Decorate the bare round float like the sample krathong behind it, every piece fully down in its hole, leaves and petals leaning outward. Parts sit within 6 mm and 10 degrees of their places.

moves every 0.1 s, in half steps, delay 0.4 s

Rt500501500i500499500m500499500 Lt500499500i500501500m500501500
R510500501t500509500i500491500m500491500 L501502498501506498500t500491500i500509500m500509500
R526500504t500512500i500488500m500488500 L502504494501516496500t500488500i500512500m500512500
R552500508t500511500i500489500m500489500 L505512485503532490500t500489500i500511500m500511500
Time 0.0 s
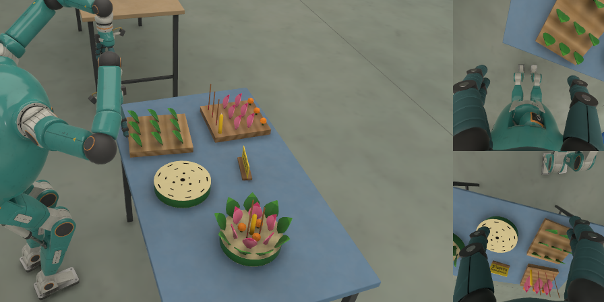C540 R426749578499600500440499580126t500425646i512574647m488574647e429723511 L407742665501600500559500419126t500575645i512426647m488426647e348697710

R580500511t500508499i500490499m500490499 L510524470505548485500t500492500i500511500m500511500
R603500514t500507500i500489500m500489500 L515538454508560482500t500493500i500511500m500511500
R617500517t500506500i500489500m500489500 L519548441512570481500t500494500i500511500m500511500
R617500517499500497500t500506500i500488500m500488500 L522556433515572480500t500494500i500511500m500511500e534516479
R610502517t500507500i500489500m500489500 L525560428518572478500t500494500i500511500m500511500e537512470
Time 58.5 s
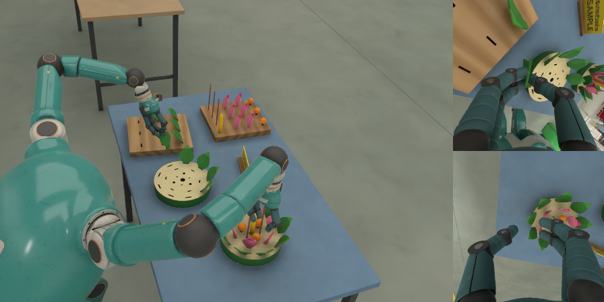C540 R548749470500600500440500580034t500474646i512525647m488525647e501697412 L463782609542588477574453452000t500506645i512492646m488493647e367722620

L500506500501502498500
hold
hold
hold
hold
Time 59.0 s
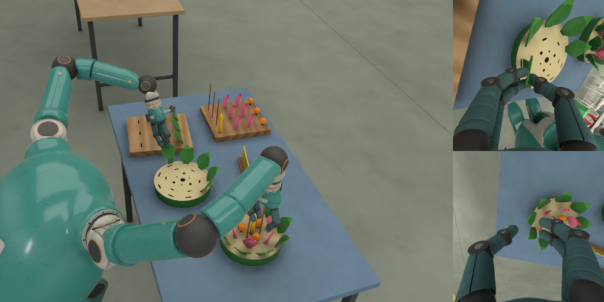C540 R548749470500600500440500580034t500474646i512525647m488525647e501697412 L469785594532585459549448430000t500506645i512492646m488493647e376724621

hold
L496506499
L492512498
L494516498
L498518499
L500520500
L500518500
L500512500
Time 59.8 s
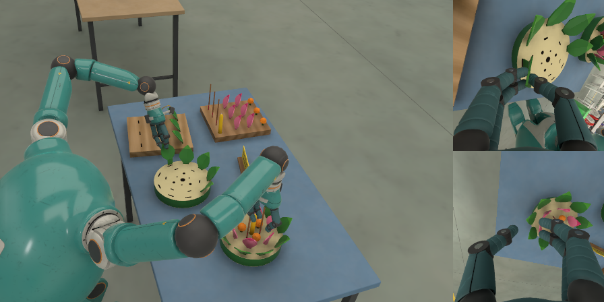C540 R548749470500600500440500580034t500474646i512525647m488525647e501697412 L468786594532585459549448430000t500506645i512492646m488493647e376725622

hold
L500502500
hold
hold
L502506501
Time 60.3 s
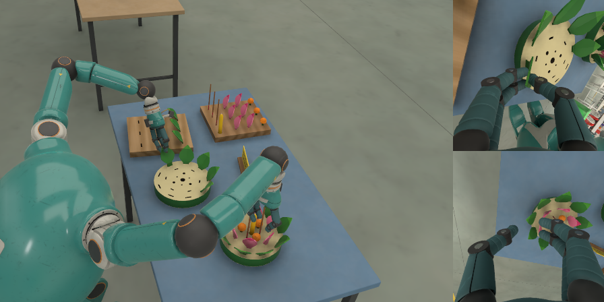C540 R548749470500600500440500580034t500474646i512525647m488525647e501697412 L468791594532585459549448430000t500506645i512492646m488493647e376726622

L504512499
L504518499
L502518501t500493497i500505498m500507497
L500514500t500498499i500502499m500502499
L500510500t500501500i500499500m500499500
Lt500502500i500497500m500497500
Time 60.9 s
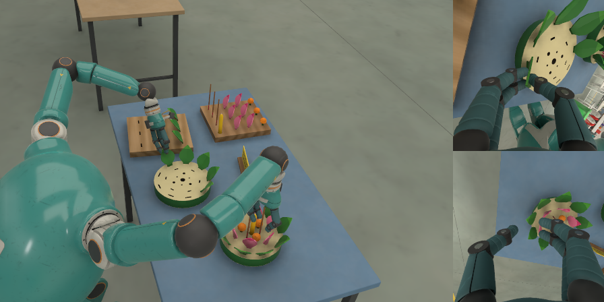C540 R548749470500600500440500580034t500474646i512525647m488525647e501697412 L468793593532585459549448430000t500506645i512492646m488493647e377727622

Lt500502499i500496500m500496500
Lt500503499i500495500m500495500
Lt500509499i500493500m500493500
Lt500510500m500494500
Lt500506500
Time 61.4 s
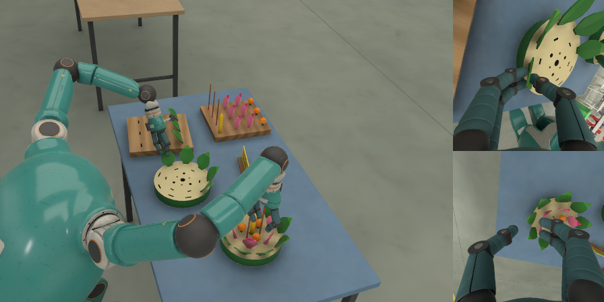C540 R548749470500600500440500580034t500474646i512525647m488525647e501697412 L469795594532585459549448430001t500509646i512491646m488491646e377728622

L500498500i500499501
L496488505t500499500
L489474513
L484464524501492503500
L478460537503482503500
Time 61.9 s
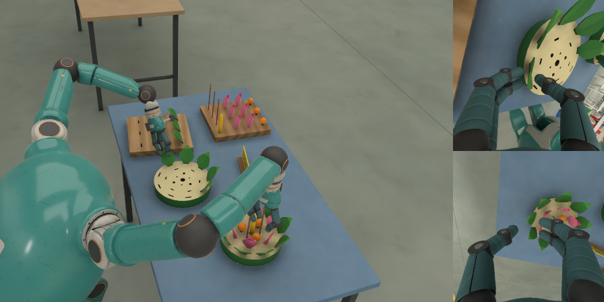C540 R548749470500600500440500580034t500474646i512525647m488525647e501697412 L469795594532585459549448430018t500519645i512484646m488484646e377728622

L468466561505466504500
L457478587504452506500
L452488602504446506500
L450492610504446501500
L449494612503448499500
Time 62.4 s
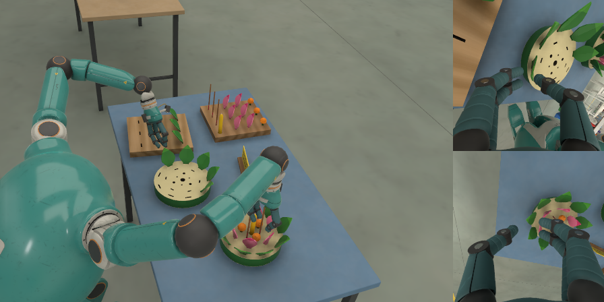C540 R548749470500600500440500580034t500474646i512525647m488525647e501697412 L464787601535586464556450434017t500518645i512484647m488483646e372725621

L451496612503450497500
L451498612502450494500
L452498610499450491500
L454502603497448489500
L459506594498448487500
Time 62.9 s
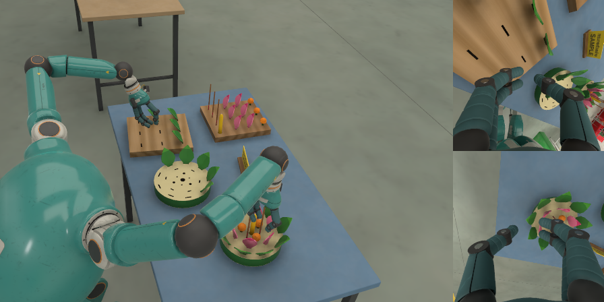C540 R548749470500600500440500580034t500474646i512525647m488525647e501697412 L452784626545588484580452464017t500518645i512484647m488483646e354723617

L477512564499460489500
L494516532499476491500
L503512511499488496500
hold
hold
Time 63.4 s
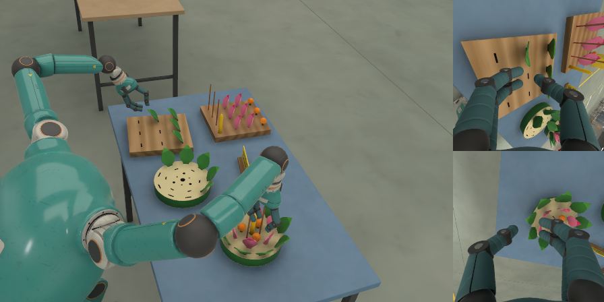C540 R548749470500600500440500580034t500474646i512525647m488525647e501697412 L439784656555583507583445505017t500518645i512484647m488483646e345723613

hold
hold
hold
L502500501
hold
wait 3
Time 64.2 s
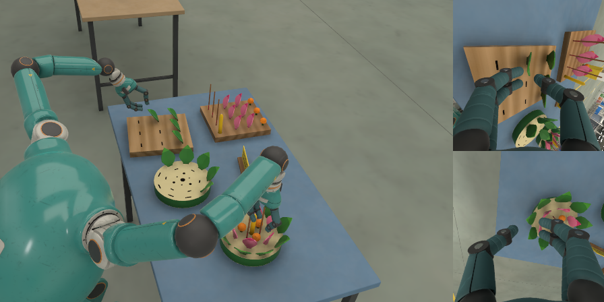C540 R548749470500600500440500580034t500474646i512525647m488525647e501697412 L439786660557581513580442515017t500518645i512484647m488483646e344723612

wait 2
L510514501
L520528504
L526540504
L528544505t500497501i500505500m500504500
L524534504t500496501i500506500m500505500
L515522505t500496500
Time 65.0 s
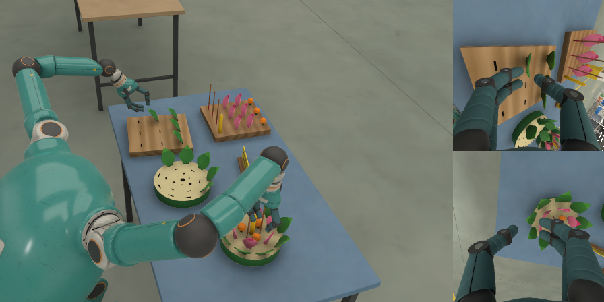C540 R548749470500600500440500580034t500474646i512525647m488525647e501697412 L440788660557581513580442514017t500518645i512484647m488483646e345724613

L508510502t500495500i500506500m500505500
L504504501t500495500i500506500m500505500
Lt500495500i500506500m500505500
L500502500t500495500m500505500
Lt500499499i500502499m500501500
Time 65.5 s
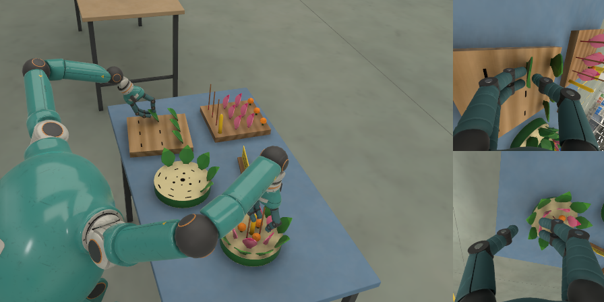C540 R548749470500600500440500580034t500474646i512525647m488525647e501697412 L446797661557581513580442514009t500514646i512489647m488487647e352726617

Lt500495497i500505497m500502498
Lt500491496i500508496m500505497
Lt500489495i500509496m500507497
L500498500
L500484500
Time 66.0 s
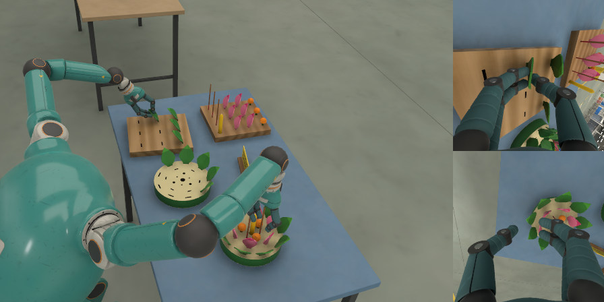C540 R548749470500600500440500580034t500474646i512525647m488525647e501697412 L446797662557581513580442514000t500510646i512494648m488493647e352727617

L501466498500498500500
L503450490497492503500t500492497i500508497m500505498
L507444477492484506500t500494497i500506497m500504498
L522450446485472508500
L533460416479462512500
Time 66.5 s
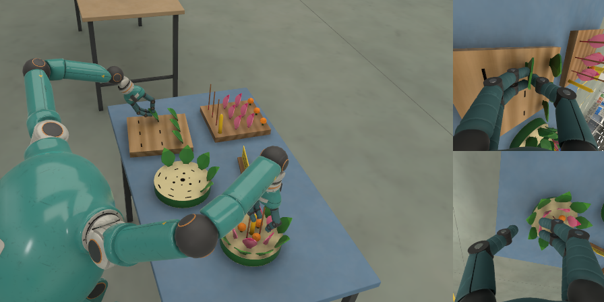C540 R548749470500600500440500580034t500474646i512525647m488525647e501697412 L446795662557581514580442515000t500508645i512494647m488494646e352726617

L541466398481458515500t500493497
L545468388481458513500t500492497i500507497m500505498
L546470384484460512500t500491496i500508497m500506498e556488514
L546474384486460510500e573482513
L546476384489460509500m500507497e587484511
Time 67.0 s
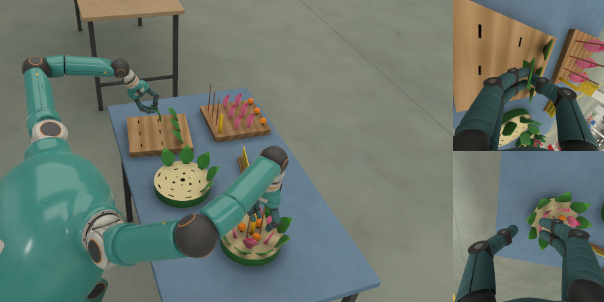C540 R548749470500600500440500580034t500474646i512525647m488525647e501697412 L451783651549586516578449536000t500509645i512495646m488493646e352724616

L546478383489462509500t500491496
L546478383489462509500
L546480383491462510500
L548482383493462508500e628474476
L548482383493460508500e628470462
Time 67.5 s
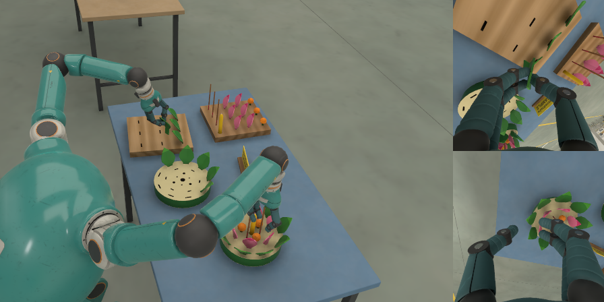C540 R548749470500600500440500580034t500474646i512525647m488525647e501697412 L463775620534592520562463569000t500508645i512495647m488494646e370721620

L548484383495460509500e626470448
L546488383496460507500e621476438
L548492383498458508500t500492497i500507497m500505498e619478423
L548498383498456508500t500491496i500508496
L548510383500452506500t500492497i500507497
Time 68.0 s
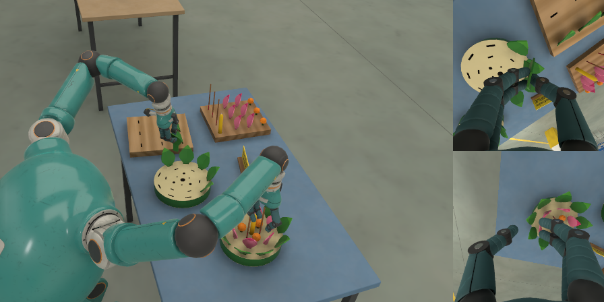C540 R548749470500600500440500580034t500474646i512525647m488525647e501697412 L478770585518596522533473591000t500508645i512495647m488494646e402715616

L544522390502450507500t500494497i500506497m500504498
L534544414504456508500
L522562446504466506500
L510560476502480501500
L504546493500492500500
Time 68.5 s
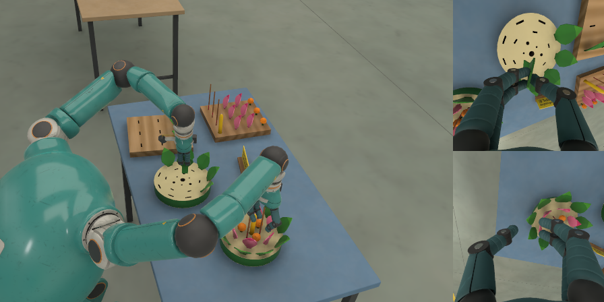C540 R548749470500600500440500580034t500474646i512525647m488525647e501697412 L491770553501597525495475597000t500508645i512495647m488494646e434710594

L500526500
hold
hold
hold
hold
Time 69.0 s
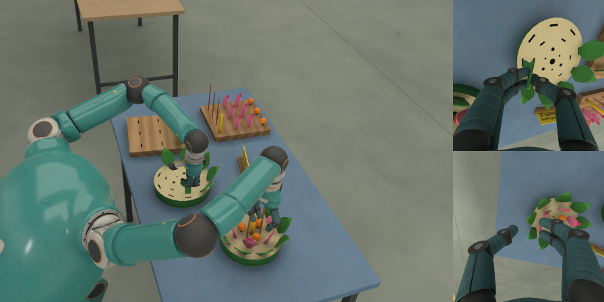C540 R548749470500600500440500580034t500474646i512525647m488525647e501697412 L495783543491596526474472593000t500509645i512495646m488493646e448716580

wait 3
L503508499
L505514497
L503518499
L500518500
L500518500
L501514498
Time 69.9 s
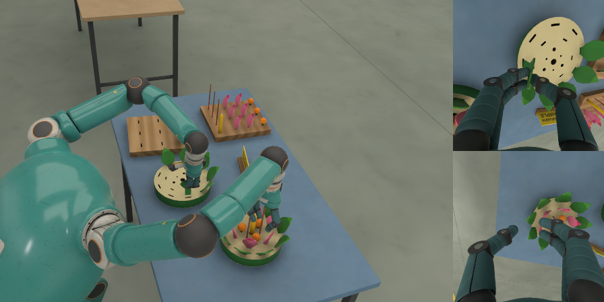C540 R548749470500600500440500580034t500474646i512525647m488525647e501697412 L495783543492596526475473593000t500509645i512495646m488493646e448717580

L502514492
L502512486
L502508488
hold
hold
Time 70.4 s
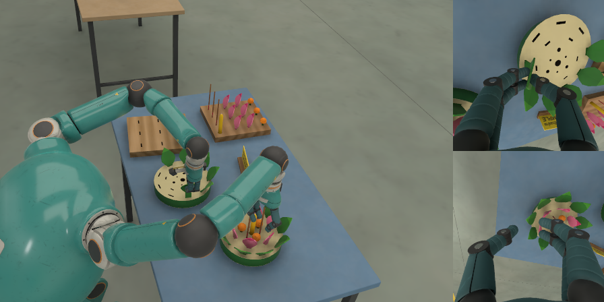C540 R548749470500600500440500580034t500474646i512525647m488525647e501697412 L495788542492596526475472593000t500508645i512494646m488493646e449720580

hold
L500504494
L500508487
L502512488
L502514492
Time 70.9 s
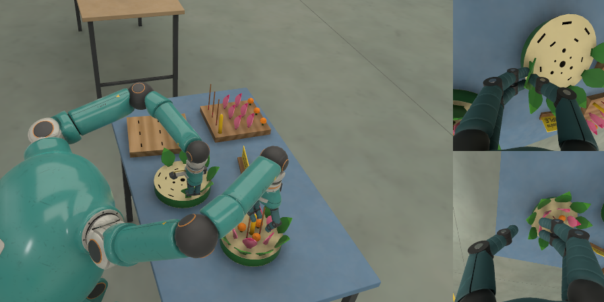C540 R548749470500600500440500580034t500474646i512525647m488525647e501697412 L496790540492596526475472593000t500508645i512494646m488493646e450721579

L501516496
L498516499t500496498i500505498m500503499
L498510499t500498499i500502499m500501499
L500506500t500501500i500499500m500499500
Lt500502500i500498500m500497500
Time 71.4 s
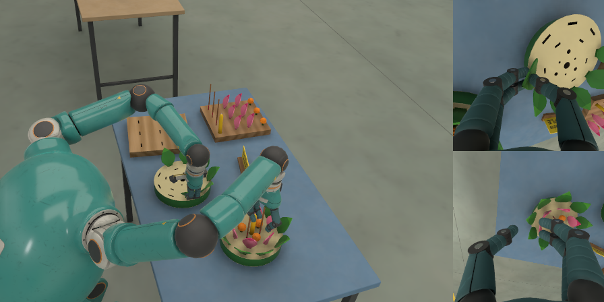C540 R548749470500600500440500580034t500474646i512525647m488525647e501697412 L496793538492596526475472593000t500508645i512494647m488493646e451722577

Lt500503500i500497500m500496500
Lt500504500i500496500m500495500
Lt500508500i500491500m500493500
Lm500494501
Lt500504501
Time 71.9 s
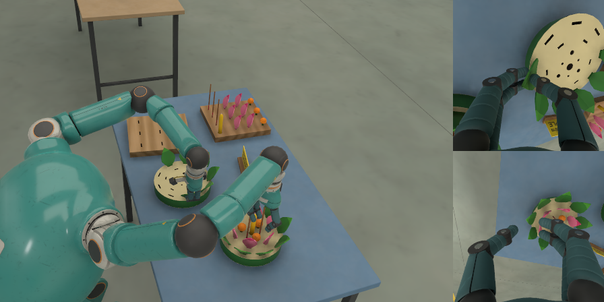C540 R548749470500600500440500580034t500474646i512525647m488525647e501697412 L496795538492596526475472593000t500510645i512493647m488493646e452723577

L501498498
L502490492
L505476485t500499500
L505460478501504498500
L505448478499508497500
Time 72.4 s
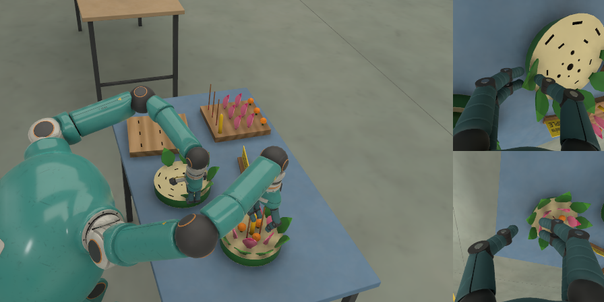C540 R548749470500600500440500580034t500474646i512525647m488525647e501697412 L496795538492596526475473593017t500518645i512484647m488485646e452724577

L496452505497524497500
L485462541496542494500
L473476577497552491500
L465486602497556491500e419486608
L462492612499556491500e404492610
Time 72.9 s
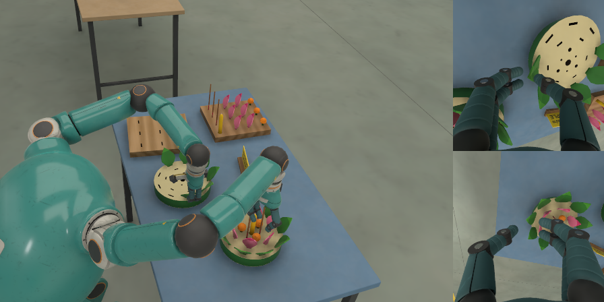C540 R548749470500600500440500580034t500474646i512525647m488525647e501697412 L497787534494596526477473594017t500518646i512483647m488484647e452719574

L461496615503552490500
L461500614505550491500
L463502614507548492500
L463502614509546490500
L461504615509546490500e370514552
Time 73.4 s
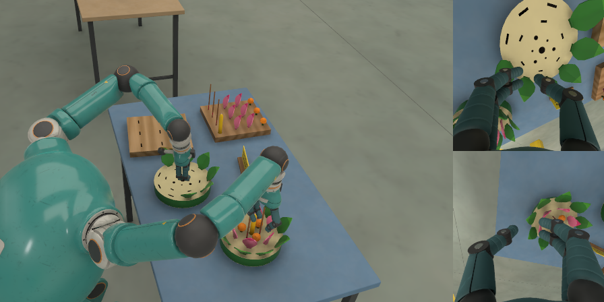C540 R548749470500600500440500580034t500474646i512525647m488525647e501697412 L491781552511597523515476596017t500518646i512483647m488484647e434715598

L461506614512546489500e368514539
L463506614514546488500e370514525
L465506615516548488500
L465508615519550487500
L468512605521552486500
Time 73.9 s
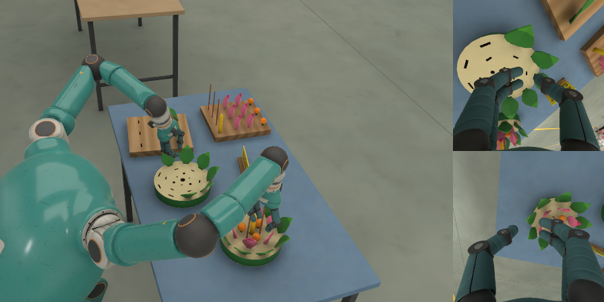C540 R548749470500600500440500580034t500474646i512525647m488525647e501697412 L480781586531593519556466575017t500518646i512483647m488484647e401719618

L472514592524550485500
L484514562521538488500
L497516528513524492500
L503512509508512496500
hold
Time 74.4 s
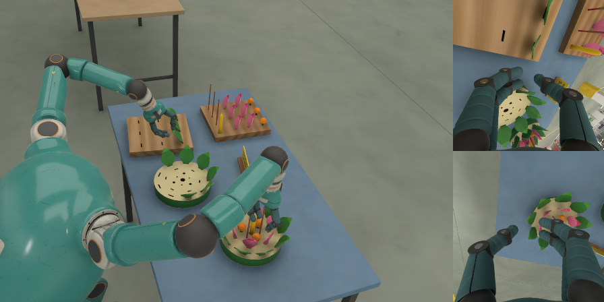C540 R548749470500600500440500580034t500474646i512525647m488525647e501697412 L470783616549586515578449537017t500518646i512483647m488484647e368723620

hold
L501502498
hold
hold
hold
